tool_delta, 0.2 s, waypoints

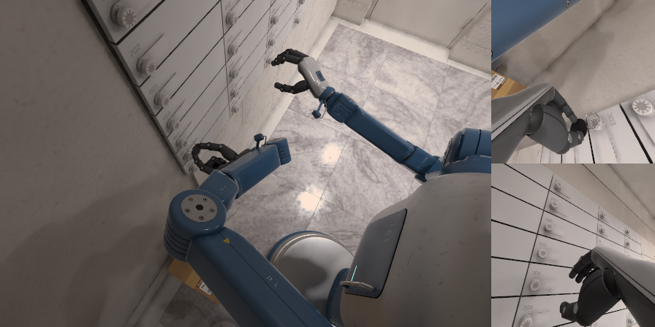R 135 762 707, -75 50 42, -13 -75 65, 60, tips 21 26 176, 30 107 178, 5 107 178, -18 108 173, -39 111 155. L -151 824 397, -84 16 52, 46 -28 84, 12, tips 21 -42 177, 22 -88 178, 9 -64 89, -14 -61 79, -31 -59 72. Camera 1823, 1 92 40, 100 -1 0

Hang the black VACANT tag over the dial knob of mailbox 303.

R500500500499501500499t500500500i500500500m500500500l500500500 L502503508499500501488t502473491i504525491m500500500r500500499l501500501
